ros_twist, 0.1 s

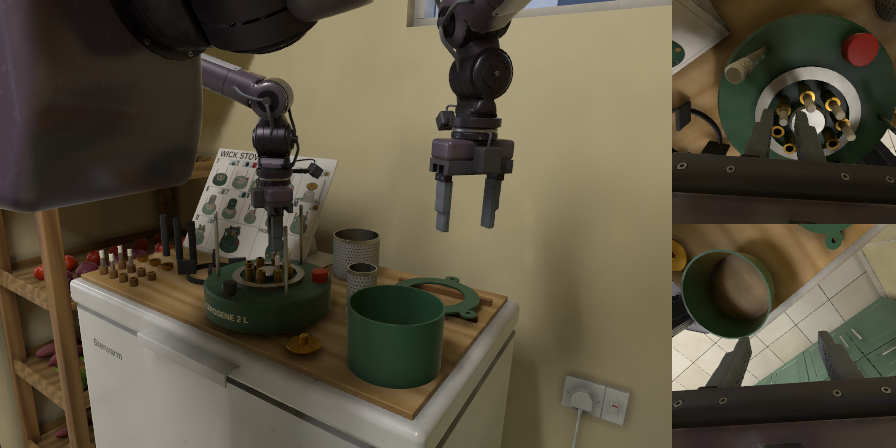R 456 -325 243, 0 0 -100, 74 -68 0, 69. L 515 59 134, 0 0 -100, -68 -74 0, 22. Base. Camera -220 -451 407, 86 44 -25, 46 -89 2

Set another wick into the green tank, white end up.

right_twist: {linear: {x: 0.000, y: 0.000, z: 0.000}, angular: {x: 0.00, y: 0.00, z: 0.00}}
right_gripper: {position: 0.069}
left_twist: {linear: {x: -0.011, y: 0.035, z: 0.077}, angular: {x: 0.00, y: 0.00, z: 0.00}}
left_gripper: {position: 0.022}
cmd_vel: {linear: {x: 0.000, y: 0.000}, angular: {z: 0.00}}
